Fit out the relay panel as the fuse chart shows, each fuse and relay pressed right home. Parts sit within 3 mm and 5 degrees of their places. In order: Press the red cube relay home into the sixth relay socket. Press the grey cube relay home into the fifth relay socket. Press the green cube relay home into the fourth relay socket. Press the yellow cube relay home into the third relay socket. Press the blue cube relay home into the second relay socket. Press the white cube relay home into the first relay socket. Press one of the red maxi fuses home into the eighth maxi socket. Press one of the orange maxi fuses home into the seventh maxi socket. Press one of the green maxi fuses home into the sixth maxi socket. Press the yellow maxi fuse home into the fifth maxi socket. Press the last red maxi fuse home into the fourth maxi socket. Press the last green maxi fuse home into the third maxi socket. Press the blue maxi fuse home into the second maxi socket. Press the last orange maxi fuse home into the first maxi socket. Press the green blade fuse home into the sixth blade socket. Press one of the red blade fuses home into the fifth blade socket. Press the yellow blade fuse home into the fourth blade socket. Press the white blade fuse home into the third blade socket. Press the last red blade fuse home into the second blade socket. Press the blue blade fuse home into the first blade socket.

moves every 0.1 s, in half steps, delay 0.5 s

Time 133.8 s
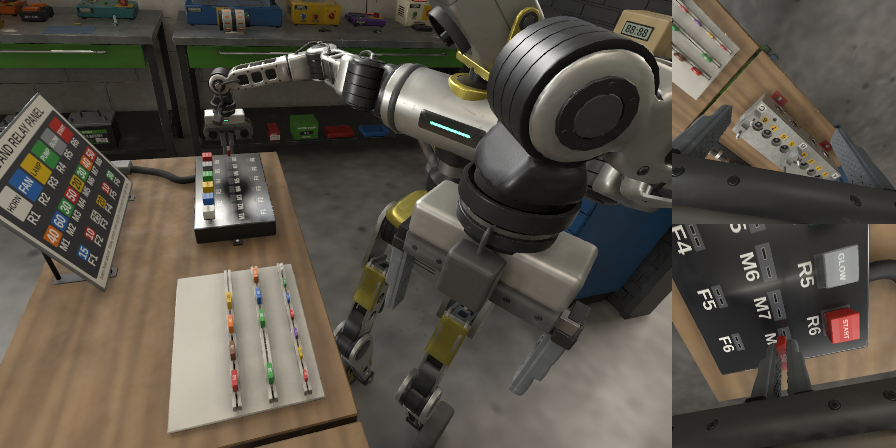C538 R426639517500600500404500473008e496566517 L530563301500600500576500435110e600525307

R500516498
R500524500
R500532500
R500538500
R500534500
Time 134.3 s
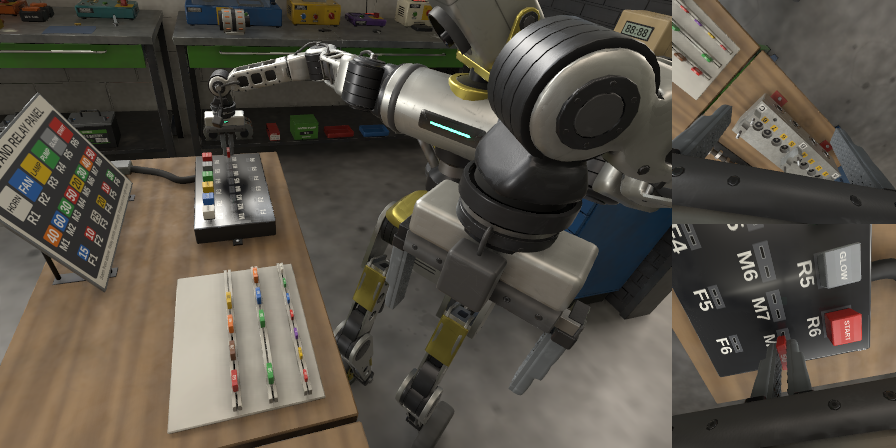C538 R426641517500600500404500473008e495567517 L530563301500600500576500435110e600525307

R500524500
R500518500
R500512500
hold
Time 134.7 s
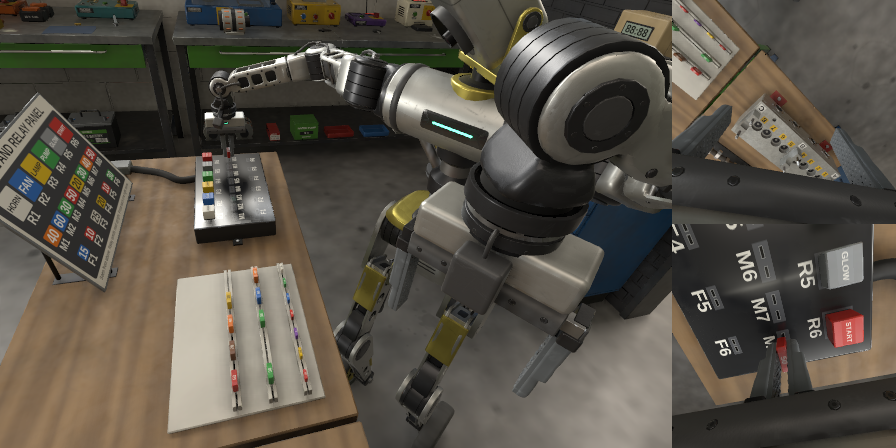C538 R426642517499600500404499473008e495567517 L531563301500600500576500435110e600525307

hold
hold
R500510500
R500512500
